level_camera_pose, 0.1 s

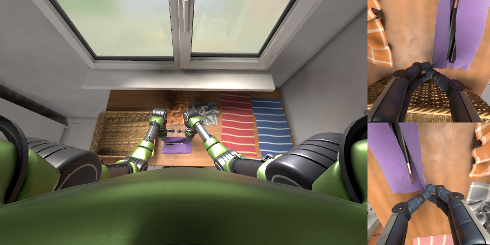R 41 960 263, 0 100 3, 4 -3 100, 0, tips 0 -4 146, 12 4 147, -12 5 147. L -141 961 268, 0 100 2, -3 2 -100, 0, tips 0 1 145, 12 -4 147, -12 -1 147. Base. Head 0 69. Camera 1027, 0 93 36, 100 0 0
R510740316500600503504497600000t500500500i500500500m500500500 L465740317500600502497502400000t500500500i500500500m500500500 B500500500 E500500

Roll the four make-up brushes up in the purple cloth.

R510742320500600503504497600000t500522486i500482491m500481490 L465742321500600502497502400000t500480488i500518491m500517491
